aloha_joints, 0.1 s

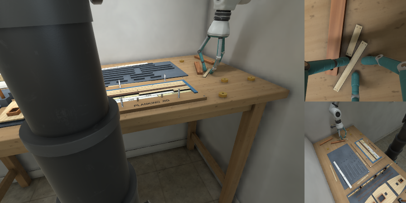R joints 33 86 -78 85 -85 41 -42, 336 -545 834, 7 6 -100, -79 -60 -9, 26, tips 0 -19 199, 17 10 200, -17 10 200. Torso joints 528. Base. Camera -207 -43 1070, 82 -31 -49, -39 -92 -6
[0.574, 1.504, -1.355, 1.488, -1.484, 0.719, -0.736, 0.15, 0.000, -0.019, 0.199, 0.017, 0.010, 0.200, -0.017, 0.010, 0.200, 0.528, 0.000, 0.000, 0.000]

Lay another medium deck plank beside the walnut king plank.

[0.570, 1.499, -1.357, 1.482, -1.482, 0.714, -0.739, 0.15, 0.000, -0.019, 0.200, 0.017, 0.010, 0.200, -0.017, 0.010, 0.200, 0.528, 0.000, 0.000, 0.000]
